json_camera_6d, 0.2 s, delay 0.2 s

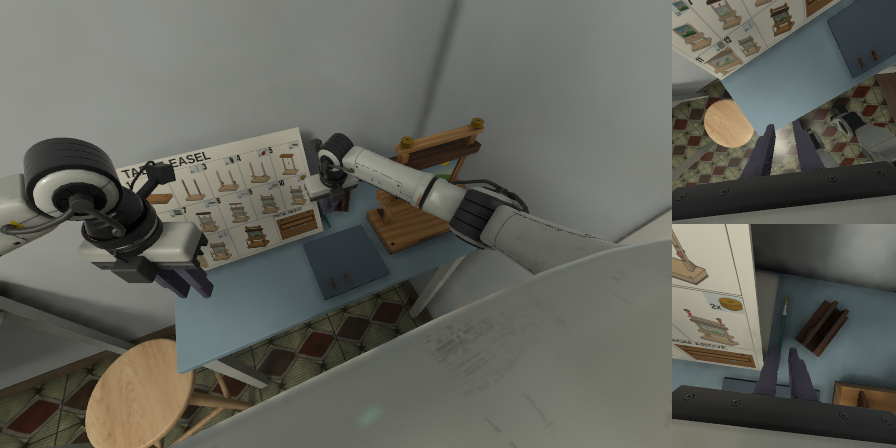R -25 -47 766, -10 39 91, 92 -32 24, 16. L -248 114 447, 0 61 80, 100 0 1, 30. Base. Head -23 53. Camera 1352, 0 -61 -80
{"right": {"position": [-0.025, -0.047, 0.766], "rotation": [-0.382, -0.863, 0.330, 0.919, -0.315, 0.239], "gripper": 0.016}, "left": {"position": [-0.248, 0.114, 0.447], "rotation": [-0.006, -0.795, 0.606, 1.000, -0.003, 0.005], "gripper": 0.030}, "base": [0.000, 0.000, 0.000], "head": [-0.400, 0.920]}

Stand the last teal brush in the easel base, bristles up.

{"right": {"position": [-0.027, -0.045, 0.770], "rotation": [-0.381, -0.863, 0.332, 0.918, -0.311, 0.247], "gripper": 0.016}, "left": {"position": [-0.248, 0.114, 0.447], "rotation": [-0.006, -0.795, 0.607, 1.000, -0.004, 0.005], "gripper": 0.030}, "base": [0.000, 0.000, 0.000], "head": [-0.399, 0.919]}
